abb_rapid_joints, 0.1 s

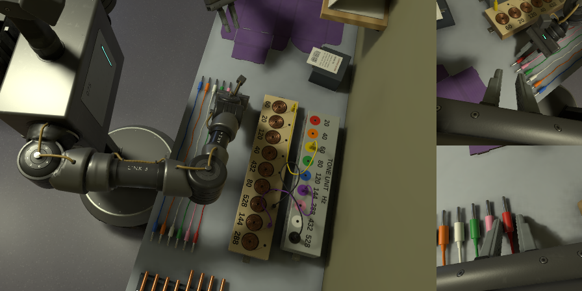R joints 83 3 -106 88 -30 -8 89, 509 158 16, 12 66 -74, 99 -17 0, 22. L joints 106 75 -94 128 -54 10 95, 478 300 213, 39 -55 -74, -82 -57 0, 22. Torso joints 670. Base. Camera 495 -482 1138, -3 36 -93, 100 8 0
T_ROB_R: MoveAbsJ [82.5,3.3,-106.3,88.2,-30.5,-8.4,88.7], vmax, fine, tool0;
T_ROB_R: g_MoveTo 22.3;
T_ROB_L: MoveAbsJ [106.1,74.6,-93.6,127.7,-54.0,9.5,95.2], vmax, fine, tool0;
T_ROB_L: g_MoveTo 22.0;
Set_torso [670.5];
Set_base [0.0,0.0,0.0];

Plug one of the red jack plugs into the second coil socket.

T_ROB_R: MoveAbsJ [82.3,3.2,-106.4,87.9,-30.3,-8.4,88.4], vmax, fine, tool0;
T_ROB_R: g_MoveTo 0.3;
T_ROB_L: MoveAbsJ [106.0,74.6,-93.6,127.5,-54.0,9.6,95.1], vmax, fine, tool0;
